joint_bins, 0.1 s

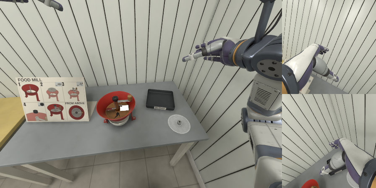R joints 60 46 -7 141 47 -112 111, 476 -234 1263, 68 56 -47, 66 -75 5, 96, tips 15 -12 123, 21 106 124, 4 106 125, -13 107 122, -28 104 102. L joints 95 49 -39 122 46 -90 107, 529 200 1410, 73 -57 -38, -68 -64 -36, 96, tips 15 12 123, 21 -106 124, 4 -106 125, -13 -107 122, -28 -104 102. Torso joints 678. Base. Camera 133 -2 1397, 74 -10 -67, -13 -99 1

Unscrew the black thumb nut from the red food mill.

134 125 121 128 126 125 130 255 128 128 128 128 128 128 128 128 128 128 128 128 128 128 128 125 132 131 128 130 131 127 255 128 128 128 128 128 128 128 128 128 128 128 128 128 128 128 128 128 127 128
